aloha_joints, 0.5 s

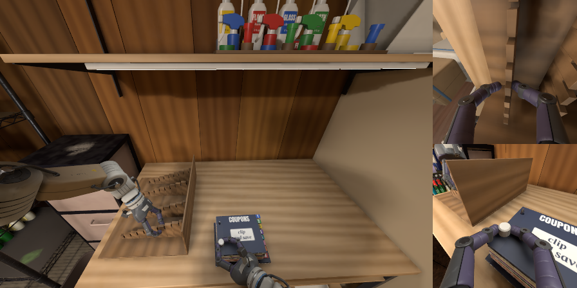R joints 23 29 -97 104 46 -27 118, 358 -33 909, 75 55 -37, 59 -81 -1, 15, tips 0 -17 146, 0 15 146. L joints 86 26 -125 64 -42 37 -39, 425 213 901, -18 -44 -88, 98 1 -20, 16, tips 0 19 145, 0 -14 144. Torso joints 611. Base. Head -2 32. Camera 107 -3 1502, 85 -3 -53, -3 -100 0
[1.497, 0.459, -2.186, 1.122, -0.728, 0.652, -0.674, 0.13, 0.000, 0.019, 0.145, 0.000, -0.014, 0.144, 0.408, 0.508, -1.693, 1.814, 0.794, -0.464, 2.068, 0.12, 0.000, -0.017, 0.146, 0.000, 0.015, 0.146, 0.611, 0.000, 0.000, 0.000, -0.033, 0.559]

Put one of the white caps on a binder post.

[1.505, 0.695, -2.127, 1.615, -0.735, 0.355, -0.601, 0.18, 0.000, 0.020, 0.146, 0.000, -0.019, 0.146, 0.406, 0.508, -1.692, 1.803, 0.790, -0.458, 2.076, 0.01, 0.000, -0.013, 0.145, 0.000, 0.010, 0.144, 0.611, 0.000, 0.000, 0.000, -0.032, 0.560]
